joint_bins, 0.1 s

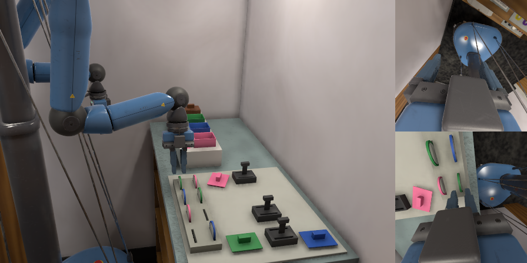R joints -2 -17 116 -14 -103 104, 314 -262 73, -7 -25 -97, -97 25 1, 20. L joints -4 -45 130 0 -85 4, 165 209 64, 0 0 -100, 0 -100 0, 94. Torso joints 830. Base. Camera -62 -1143 617, 41 82 -40, 90 -44 2

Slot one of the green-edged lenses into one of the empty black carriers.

126 128 124 126 132 129 54 128 128 128 128 128 128 255 128 128 128 128
